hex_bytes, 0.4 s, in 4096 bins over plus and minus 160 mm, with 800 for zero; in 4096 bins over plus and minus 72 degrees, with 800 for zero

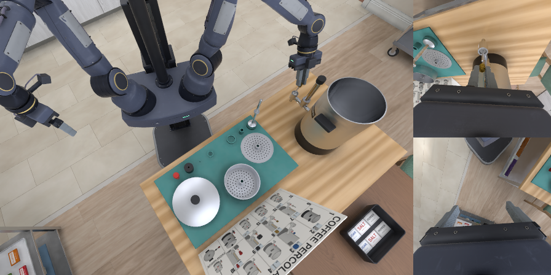R -514 579 305, 0 100 0, 91 0 -41, 110. L 376 694 556, 13 91 -40, 95 0 31, 14. Base. Camera 872, -3 91 40, 100 3 0

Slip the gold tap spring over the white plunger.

80080080080080080000082F803867800800800E9D800800800
